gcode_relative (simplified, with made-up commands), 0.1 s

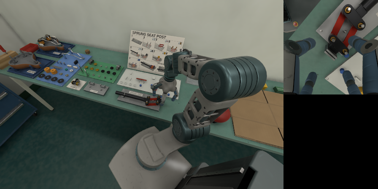R 243 -277 876, 1 1 -100, 54 -84 0, 89, tips 0 -55 163, 61 0 163, 0 53 163, -60 0 163. Camera -3 115 1463, 47 -39 -79, -64 -77 0

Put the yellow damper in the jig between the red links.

G91 G1 X0.0 Y0.0 Z0.0 A0.0 B0.0 C0.0 S160.4
M100 (middle) 0.0 3.3 -1.2
